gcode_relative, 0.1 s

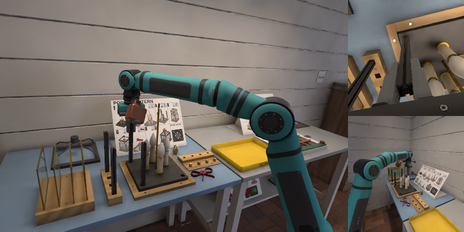R 818 286 197, 0 0 -100, -27 -96 -1, 16. Base. Camera 78 728 555, 69 -65 -31, -67 -74 7

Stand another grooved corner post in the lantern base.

G91 G1 X-0.7 Y0.7 Z-4.9 A0.0 B0.0 C0.0 S0.0
